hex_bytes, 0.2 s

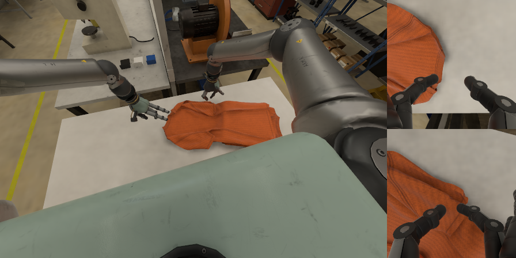R 103 664 557, 0 100 1, 86 0 52, 16, tips 0 -18 145, 23 93 136, 0 16 147, -23 94 137. L -236 605 370, 21 98 -1, -97 21 9, 40, tips 0 29 145, 23 -103 129, 0 -28 147, -23 -103 129. Base. Camera 740, 0 90 44, 100 0 0

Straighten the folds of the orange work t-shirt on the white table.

81F8078167E680D8CFB398008008008008377D78008107F7800800800800800800800800800ADF800800800800800800800800800800800800800800800
